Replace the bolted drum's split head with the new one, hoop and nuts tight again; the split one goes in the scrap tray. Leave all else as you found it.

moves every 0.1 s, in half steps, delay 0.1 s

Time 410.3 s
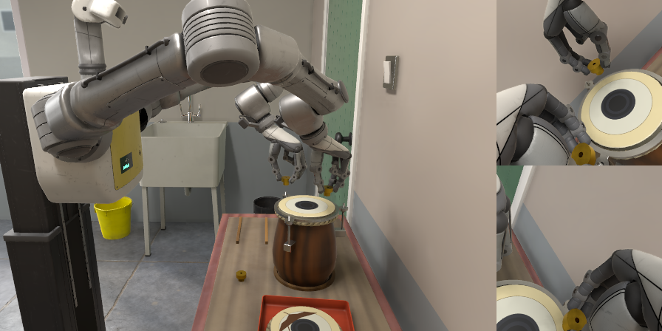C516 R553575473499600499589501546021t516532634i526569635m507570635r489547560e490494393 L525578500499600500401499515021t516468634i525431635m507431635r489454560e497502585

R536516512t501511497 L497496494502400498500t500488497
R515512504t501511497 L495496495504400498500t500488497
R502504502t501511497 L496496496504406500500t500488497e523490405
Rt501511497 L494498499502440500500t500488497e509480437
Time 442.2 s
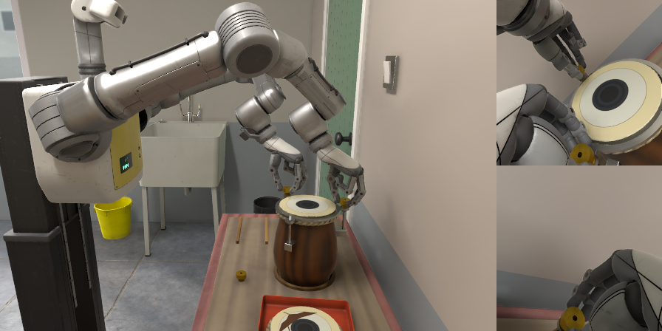C516 R561586476500600500582500443018t516533634i527569635m507566634r489547560e496489430 L525586499500600500405500532019t516467634i525432635m507430635r489453560e495503589

R500496502500556500500t502528489i497485495m499490495 L500498502500556500500t502473489
R500496504500534500500t502529488 L500498502498534500500t502471489i498514495m499517493
Rt502529488 Lt502470488i498515495m499517492
Rt503530488i496484495m499489495 Lt502469487m499518492
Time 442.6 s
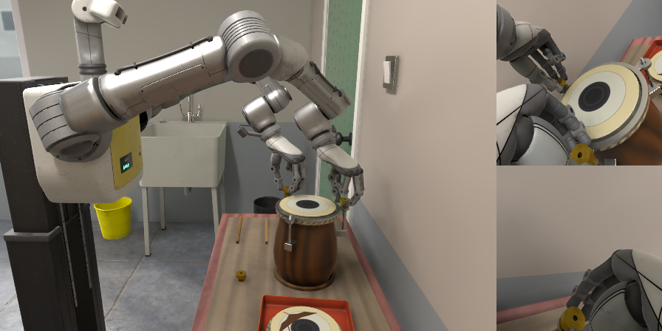C516 R561586476500600500565500424018t516533633i527569635m507566634r489547560e497491436 L525586500500600500417500555019t516467634i525432635m506431635r489453560e492503594

Rt503530488 Lt502469487
Rt503530488 Lt502469487m500517492
R502496502500504500500t503530488 L500498500500504500500t502469487
R502496500500530500500t502529488 L498498500500532500500t502469487
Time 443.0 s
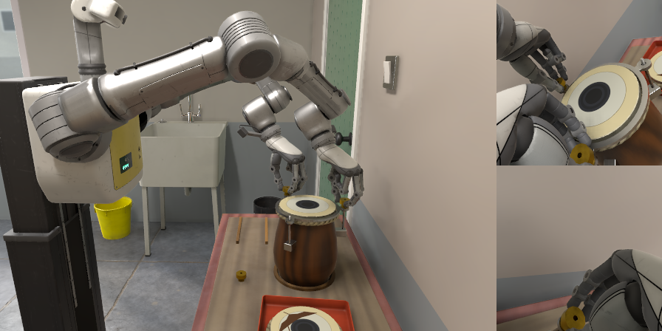C516 R560586476500600500565500424018t516533634i526569635m506566634r489547560e497492436 L525586500500600500417500556019t516467634i526433635m506431635r489453560e492503594

R502496500500558500500t502529488i497484494 L498498500500558500500t502469488
R502496502500548498500t502529489m500490496 L500498502500546500500t502470488
R502496502500522498500t502530489 L498498498498520500500t502470488
Rt502530488m500487495 Lt501470488m500515493
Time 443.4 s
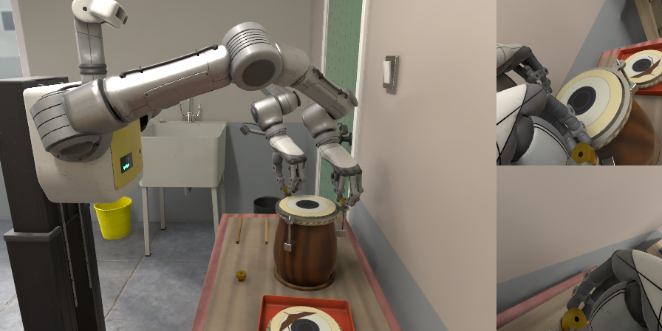C516 R561586476500600500540500409019t516533634i526568635m506567635r489547560e498496442 L526586500500600500436500577019t516467634i526432635m506432635r489453560e490505598

Rt502530488m500487494 Lt501470488
Rt502524491i497488496m500490495 Lt501476491i498512496m500512495
R500496498500498500500t500509498i499496499m500496499 L498498496500500500500t500491498i499505499m500505499
R500496498500496500500t500499500i500501500m499500500 L498498496500498500500t500501500i500499500m499500500
R500496498500494500500m500501500 L496498496500496500500m500499500
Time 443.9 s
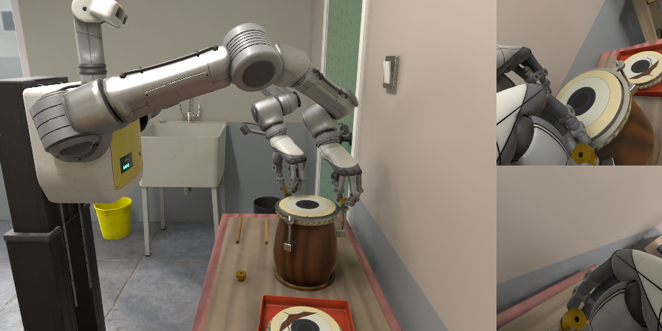C516 R561586476500600500541500409020t515532634i527568635m506568635r489547560e498496441 L526586500500600500435500576021t516468634i525431636m506431635r489453560e490505598

R500498500500490500500i500501500 L496498498500490500500
R498498498502466500500t500500499i500501500m500501500 L496498498502466500500t500500499i500499500m501499500
R498496496502436500500t500498500i500503500m500503500 L496500496502436500500t500502500i500498500m500498500
R498496496500422500500t499494500i500506500m500508500r500499503 L495498495502420500500t499506500i500494500m500494500r500501503
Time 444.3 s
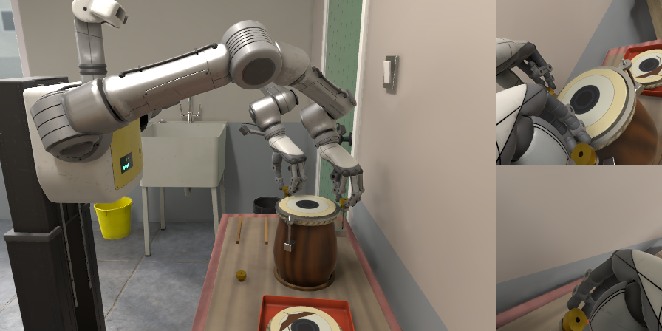C516 R561586476500600500558500419024t515530634i527570635m506569635r489547560e497492436 L525586500500600500422500563024t515469633i526429636m507429636r489453560e492503594

R498498496500418500500t499494500i499506500m501509500r500498506 L498496496502418500500i500493499m500493499r500501505e533492436
R498498498502418500500t499496500i499503500m501505500r500497507 L500498498502418498500i500496499r500501506
R498498498502422500500t500499500m501501500r500498507e492492432 L500498498502420498500i500499500m500499500r500501506
R498498496502450500500 L498498496502448498500r500502505
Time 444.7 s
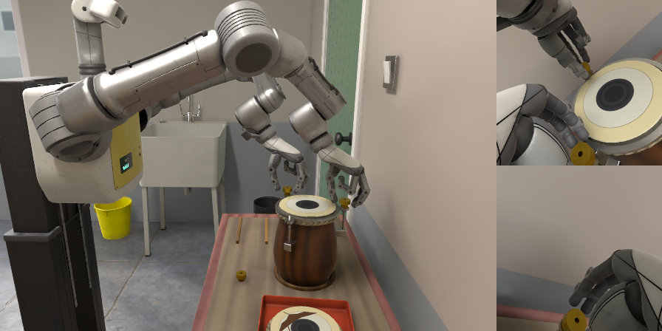C516 R561586476500600500594500467037t514524634i526576635m507578635r489544567e495487422 L525586500500600499400500507036t514475634i526423635m507422635r489454566e499502581

Rr500500503 L496498498502480500500r500502504
R496496500500496498500 L496498502502496500500m500501500
hold
hold
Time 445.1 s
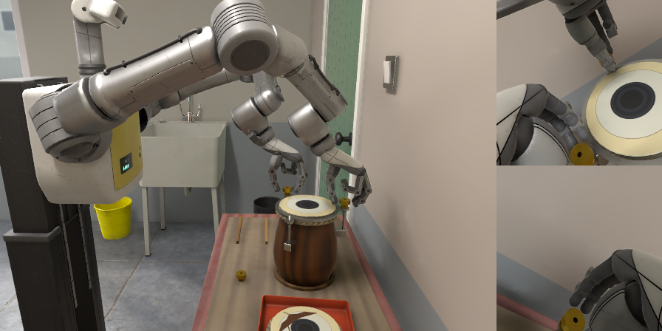C516 R561586476500600500598500482036t514524634i526576635m507577635r489544571e494487420 L525585499500600500400500491036t514475634i526423635m507423635r489457571e500502578

R498500498500498502500m500499500 L500500500500496500500i500501500m500501500
Rt501504500i500496500m500496500 Lt500497500i500505500m500504500
R498500500502500500500t501507500i500492500m500492500 Lt501493500i500508500m500508500
R496498500502504500500t502510500i500490500m500490500 L498498500500504500500t502490501i500510500m500510500
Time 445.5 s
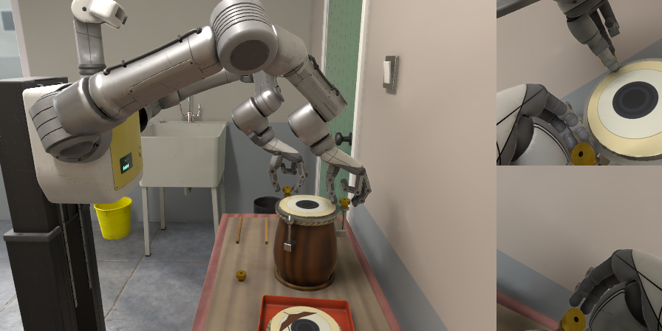C516 R561586476500600500599500483031t515526634i526574635m507574635r489544571e494487419 L526586500500600500401500489031t515473634i526426635m507426635r489457571e500502578

R496498500500508500500t501508500i500496500m500495500 L496498500500508500500t501492501i500505500m500505500
R496498500500510500500t500498500i500499500m500499500 L496498500500510500500t500501500i500501500m500501500
R496498500500518500500t501513496i498492497m499493497r500500499 L496500500500518500500t501487495i498508497m500507496r500500499
R498498500500528500500t503527489i497484494m499485493r500500497 L498500500500530500500t503474489i497515494m499514493r500500497
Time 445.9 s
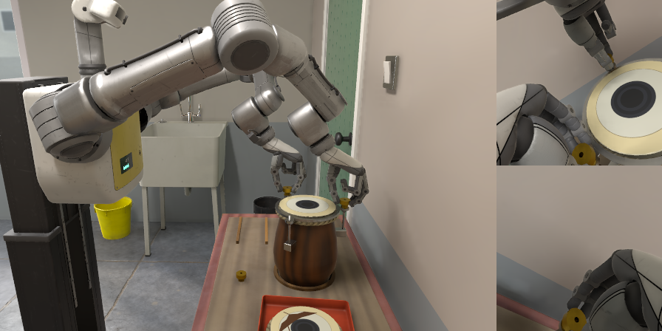C516 R561586476500600501597501477023t515531634i526570636m507570636r489544571e495487421 L526586500500600500400500495023t515469635i526431636m507430636r489457571e499502580

R498498500498540500500t504538483i496478492m499480490 L496498500500540500500t504467486i497518493m499517492
R496496500498544500500t504537483i497480493r500500497 L496496500500544500500t504464484i497519493m500518492r500500497
R498496500500530498500t504538483i497479492m499481491r500500497 L498496500500530498500t504464483i497521492r500500497
R498498500t504538483r500500497 Lt504464483r500500497
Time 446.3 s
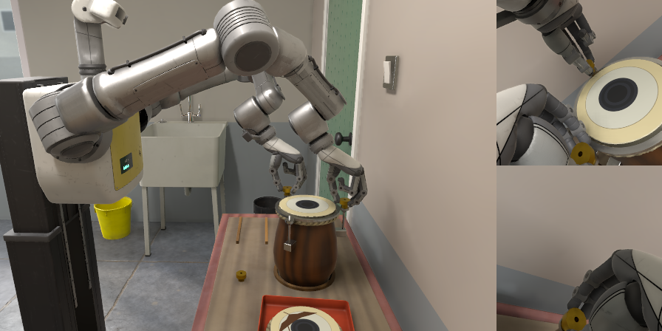C516 R561586476500600500587500451019t516533633i527568635m507568635r489544567e495488428 L526586500500600500403500523019t516467633i525431635m506432634r489457567e496502587

R496496498500504500500t504536484i496481493m498481492r500500497 Lt504465484r500500497
Rt504534485i495483493m498483492r500501497 Lt503466484m499517492r500499497
R498498500t503531487i495484494m498484493r500501497 Lt503467486i498520493m499516493r500499497
R498498500500500500500t502523492i497488496m499488495 Lt502475491i498515495m499512495
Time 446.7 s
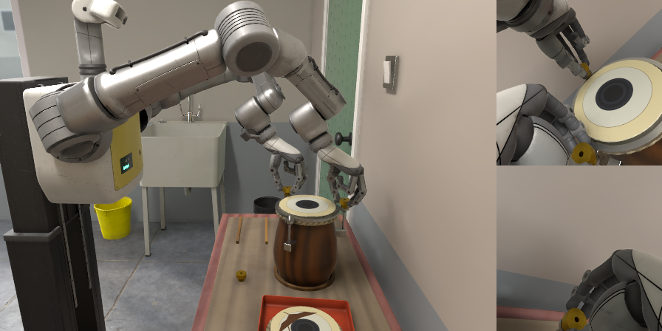C516 R561586476500600500586500449019t516533633i526568635m507568635r489544563e496488429 L526586500501600500403500524019t516467633i525431635m506432635r489456563e496502587

R496498498500498500500t501508498i500496499m500496499r500499501 L498498498500500500500t500491498i499505499m501504499r500501501
R496498498500496500500t500499500i501500500m501500500r500499502 L498498498500496502500t500501500i499500500m501500500r500501502
R498498498500494500500i501500500m501500500 L498498498500492502500i499499500m501499500
R498498498500488500500i501500500m500500499 L496498498500490500500t500500499
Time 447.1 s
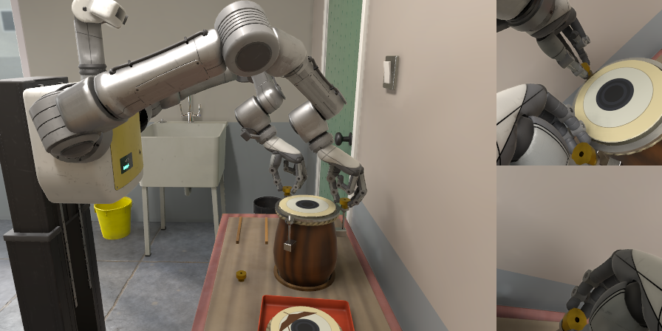C516 R561586476500600500588500452022t515531634i527569636m507570636r489544564e496488428 L526586500500600500402500522023t515469634i526430636m506431635r489457564e496502586

R496498496500462500500t500500499i500501500 L496498498500498500500t500500499i500499500m500499500
R498498496502434500500t500498499i500503499m500502499 L498498496500512500500t500502500i500498500m500497500
R498498496502422500500t499494500i499507500m500506500r500500502 L498498496500538500500t499507500i500494499m501493499r500500502e485498530
R498496498502418500500t499492501i499509500m500510500r500500505 L498498498500562500500t500502501i500503500m501499500r500500507
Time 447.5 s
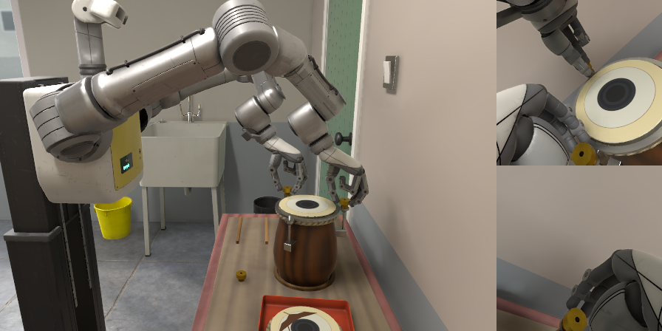C516 R561586476499600500599501484026t515529633i528571635m507572635r489544564e495488416 L525586500500600500403500526027t515470633i525427636m506428635r489456564e495502589

R498498498502418500500i498506500m500506500r500500505 L498498502500572500500t500497501m500499500r500500507
R498496498502424500500r500500504 L498500502500568500500t501496501i500505500m500499501
R500480496502452500500r500500503 L500498500498546500500t501495500
R495464495e493502475 L500498500498522500500t500498499i500504499m500502499
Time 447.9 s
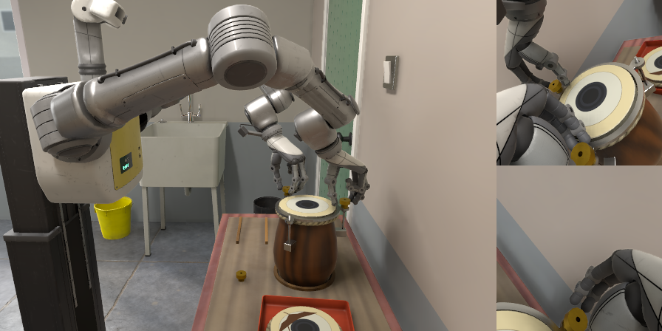C516 R561585476499600499592501540040t514522634i526578635m507579635r489544570e494495401 L526586500500600501427499568027t515470634i525429636m507425635r489457571e491503597

R469462494t500501500 L498498500498508500500t500492498i500506499m500506499r500500498
R442468489 Lt501487496i499508498m499508498r500500497
R417482482500500500500 Lt501489497i499506498m500505499r500500497
R403492477 L498498498t501489497i499508498m500504499r500500497
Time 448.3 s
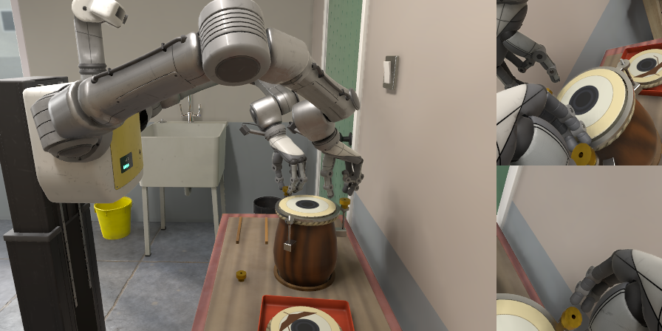C516 R553578474500600500590500543040t514523634i526578635m507579635r489544571e488487396 L526586500500600500431500573021t516468634i526431636m507430635r489456569e491504597

R395496478 Lt501489497r500500497
R393498478e467464476 Lt501489497r500500497
R393498478e469472477 Lt500491498i499506498m500502499r500500497
R395498478e471478473 Lt500491498r500499497
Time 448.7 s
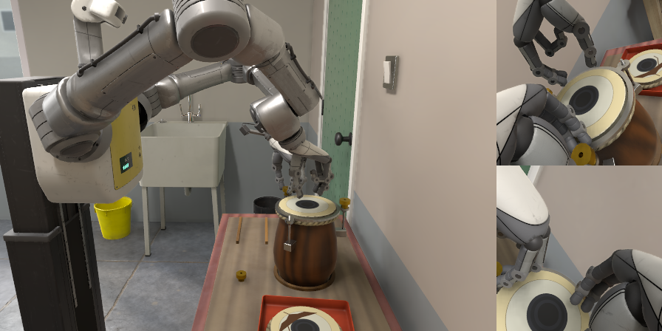C516 R531578469501600501590499543040t514523634i526578635m507579635r489544571e480479389 L526586500500600500431500572021t516468634i526432636m507430635r489456565e490504597

R395498478e473484473 Lt500491498r500499497
R393500478e475488475 Lt500491498r500499497
R393506478e481494478
R399518482e496506486
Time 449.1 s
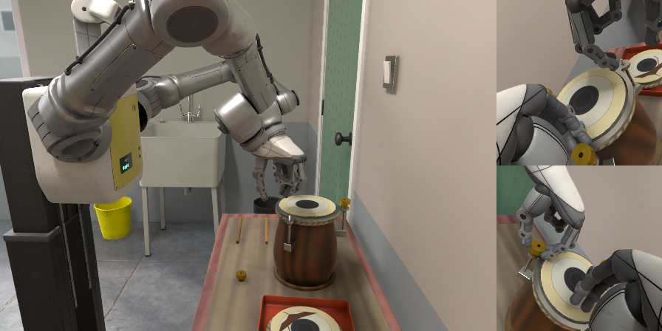C516 R508577465501600501590499543039t514523634i526578635m507579635r489544571e474476383 L526586500500600500431500572021t515469634i526432635m507430634r489455561e490504597

R418546491e525530505 Lt500491498r500498499
R441576499e553560522
R467594508e568582532
R487600514e568596534
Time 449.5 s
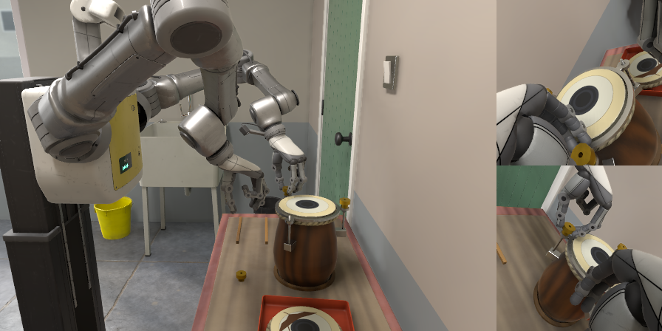C516 R493590463500600500590500543039t514523634i526578635m507579635r489544571e483487386 L526586500500600500431500572021t515468634i526432635m507430634r489453560e491504597

R496602517e562604533
R498602514e552606530
R500598514e539604528
R500592514e529598525
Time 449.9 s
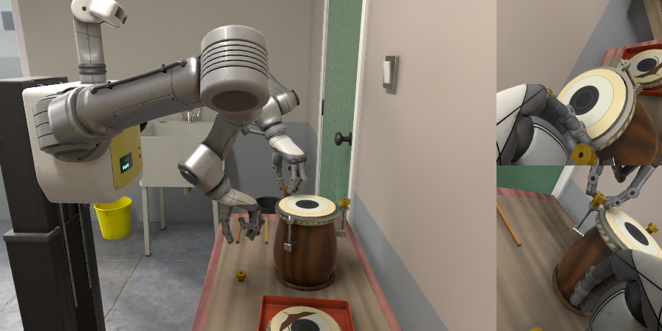C516 R492612467499600500590501543039t514523634i526578635m507579635r489544571e495509393 L526586500500600500431500572021t515468634i526432635m507430634r489453560e491504597

R499572510e518576518
R499546506e509550511
R498522502e504522504
hold
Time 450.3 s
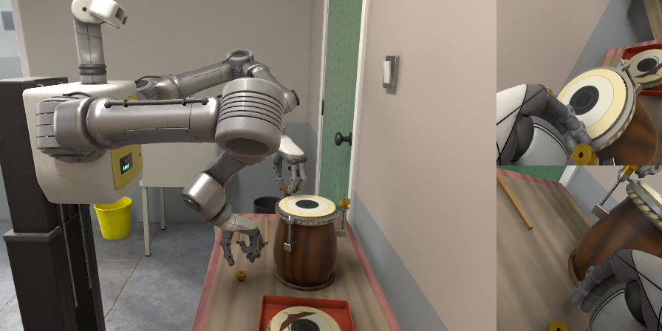C516 R493626469499600500590501543039t514523634i526578635m507579635r489544571e498521396 L526586500500600500431500572021t515468634i526432635m507430634r489453560e490504597

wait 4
R498498500
hold
R500498500
hold
hold
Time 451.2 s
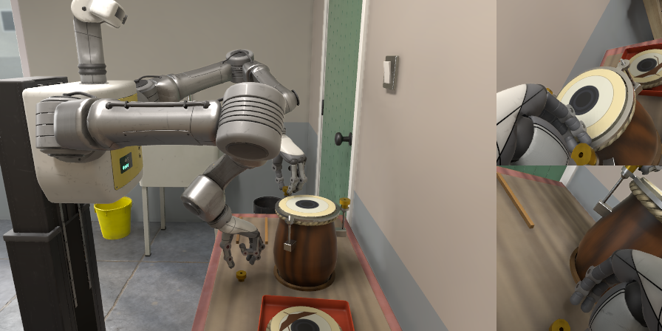C516 R493626469500600500590500543039t514523634i526578635m507579635r489544571e498521396 L526586500500600500431500572021t515468634i526432635m507430634r489453560e491504597

hold
R496514500t500502500i500498500m500498500
R494528501t500504500i500499500r500500499
R494532499t500501500m500499500r499500500
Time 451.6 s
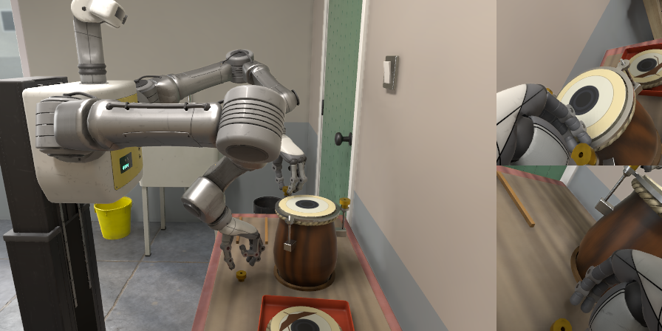C516 R493629469499600500590501543036t514525634i526577635m507578635r489544571e498524396 L526586500500600500431500572021t515468634i526432635m507430634r489453560e491504597

R496528498t500503500i500497500m500497500r500500501
R496526498t501504500i500494500m500496500r500500501
R498522500m500496500
R498512500500498500500t501504500i500496500m500496500
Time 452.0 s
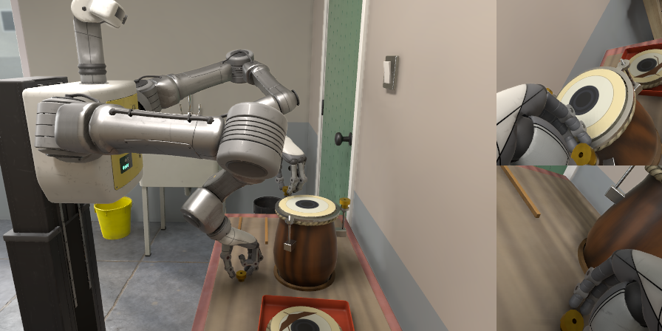C516 R492635469500600500590501543028t515529634i526572635m507574635r489544572e498530397 L526586500500600500431500572021t515468634i526432635m507430634r489453560e490504597

R498502500500494500500t501503500i500496500m500496500
R498498498502492498500t501503500m500496500
R498496498502494498500t500503499i500499500m500499500r500500499
R498486498500496500500t501509498i499498499m500497499r500500497
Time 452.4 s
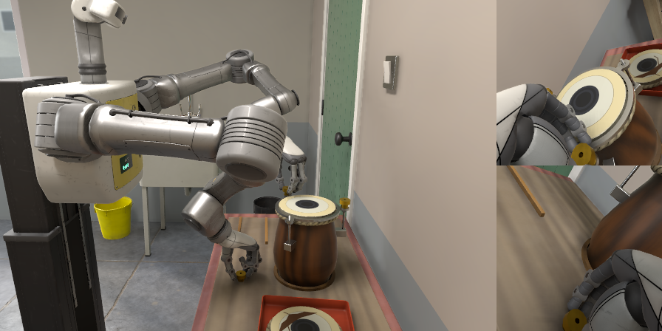C516 R492635469500600500588500547023t515531634i526570635m507571635r489544572e498529396 L526586500500600500431500572021t515468634i526432635m507430634r489453560e491504597

R500472500t501513496i499495498m499495497
R498450500500498500500t501512496r500500497
R498426500t501512497i499493499m500493498r500500497
R498406500500498500500t500512497r500500497e487402495
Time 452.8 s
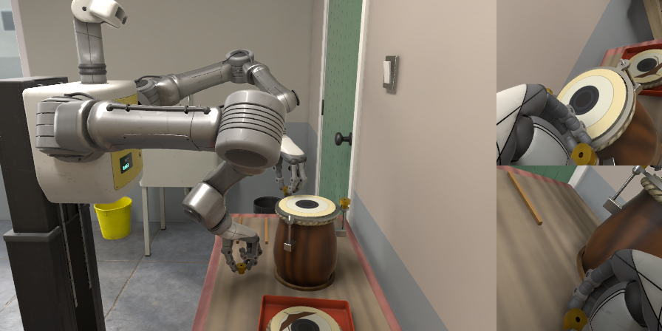C516 R492625469500600500588500548021t516533633i525570635m506570635r489544568e497520395 L526586500500600500431500572021t515468634i526432635m507430634r489453560e490504597

R498396500500496500500t500511497i499493498r500500497e479386496
R498392500500496500500t500512497r500501497
R498392500500496500500t500512497r500501497
R498390498500496502500t500512497r500501497
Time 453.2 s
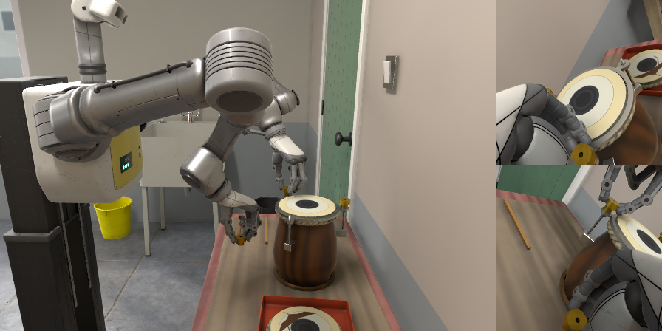C516 R493603469501600500586499550021t516532634i525569635m507570635r489544564e491496393 L526586500500600500431500572021t515468634i526432635m507430634r489453560e491504597

R502392498498496502500t500513497r500501497
R519400492498494500500t500513497e427396478
R540410483500490500500t500513497i499495499r500501499e420410471
R567438474500490502500t500513496r500501499
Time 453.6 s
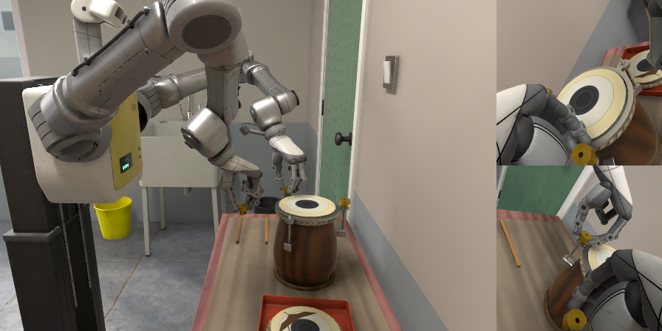C516 R497581467500600500584500555021t516532634i525569635m507570635r489546561e476474388 L526586500500600500431500572021t515468634i526432635m507430634r489453560e491504597

R587468466500490502500t500513496
R594490463502488500500t500512496
R590498463502490498500t500511497m499494498e501520476
R571500470500492498500t500511497e508540463
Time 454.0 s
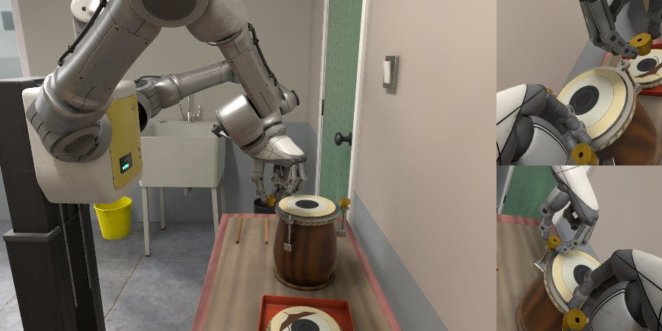C516 R516578460500600500579500561021t516533634i525569635m507570635r489546560e471471383 L526586500500600500431500572021t515468634i526432635m507430634r489453560e491504597

R548500478500494498500t500512496i499494498m500494497e510548463
R521500489t500512496
Rt500512496 Lt501490497i498507498
Rt500512497 Lt501488497i498508498m500503499
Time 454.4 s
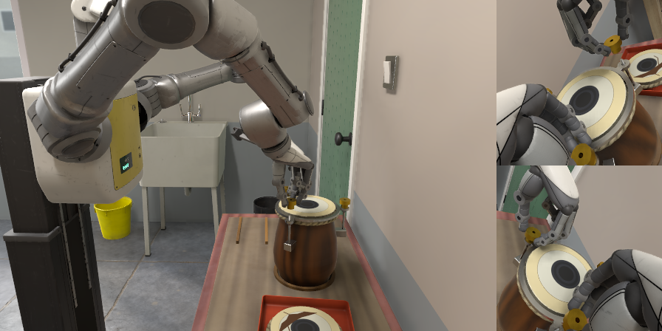C516 R523578457500600500577500563021t516533634i525569635m507570635r489546560e471477378 L526586500500600500431500572021t515469634i526432635m507430634r489453560e490504597

Rt499512497 Lt501489497i499507498m500502499
R498498500t499512497 Lt501490497
Rt499513497 Lt501490497
R496504500t499513496 Lt501490497
R494512503t499513496 Lt501490497
